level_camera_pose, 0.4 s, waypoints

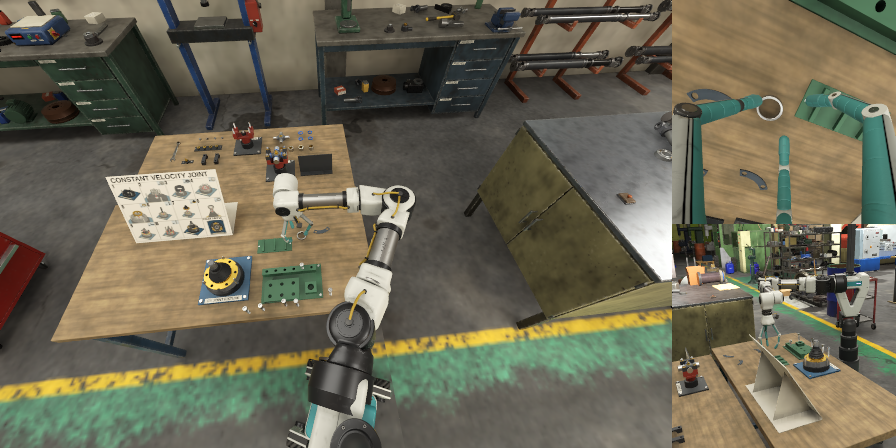R -171 928 570, -1 100 0, -100 -1 3, 63, tips 0 -38 200, 33 19 199, -33 19 199. Base. Head -76 56. Camera 986, 0 83 55, 100 0 0
R457732393499600500400499503063t500500500i500500500m500500500 B500500500 E500500

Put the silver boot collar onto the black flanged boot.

R461738397500600500400500503063
